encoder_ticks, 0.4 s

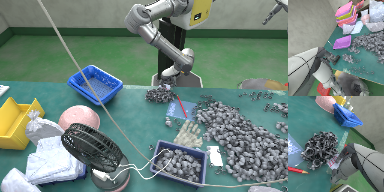R joints 61 96 -95 119 -101 84 -6, 316 -496 758, 7 7 -100, -71 -70 -10, 11, tips 17 32 122, 18 70 124, 7 47 80, -10 44 71. L joints 107 30 -65 79 -107 93 -110, 621 -91 1122, 0 0 -100, -100 0 0, 104, tips 9 10 133, 25 -112 135, 6 -113 135, -11 -113 131. Torso joints 623. Camera 857 -1126 1559, -53 42 -73, 65 76 -3
2742,3142,970,3400,895,3002,1981,11,17,32,122,18,70,124,7,47,80,-10,44,71,3270,2394,1306,2951,826,3102,799,104,9,10,133,25,-112,135,6,-113,135,-11,-113,131,623

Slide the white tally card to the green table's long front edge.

2739,3130,971,3395,893,3001,1990,11,17,32,122,18,70,124,7,47,80,-11,44,71,3270,2393,1306,2950,826,3102,798,104,9,10,133,25,-112,135,6,-113,135,-11,-113,131,623
